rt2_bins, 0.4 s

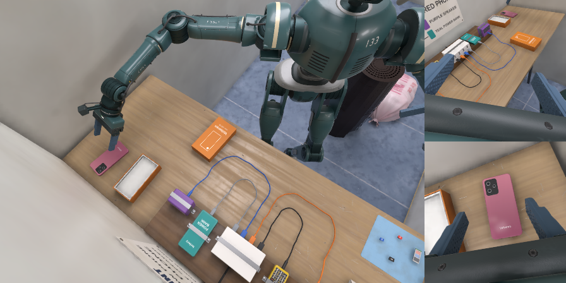R 404 -776 121, 50 -36 -79, -60 -80 -1, 81. L 399 125 357, 15 -92 -37, -94 -2 -34, 110. Base. Camera 740 -307 891, -43 -9 -90, -12 99 -4

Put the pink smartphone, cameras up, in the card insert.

0 133 123 105 128 128 128 67 128 128 128 128 128 128 0 128 128 128
